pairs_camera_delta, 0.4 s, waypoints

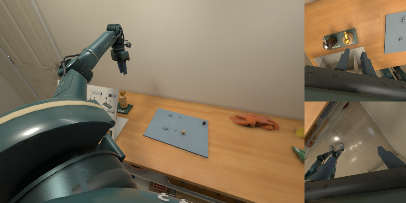R 636 297 -76, 0 80 60, 68 44 -58, 110. L -178 -184 677, 3 78 63, 72 42 -55, 29. Base. Head 47 37. Camera 1445, 0 -80 -60

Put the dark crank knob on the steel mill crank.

R: position x=+0 y=+0 z=+0 | L: position x=+130 y=+67 z=-1 rotation rx=+2.9 ry=+2.6 rz=-2.0 | base forward=+0 left=+0 turn_left=+0.0 | head pan=-0.1 tilt=+0.0
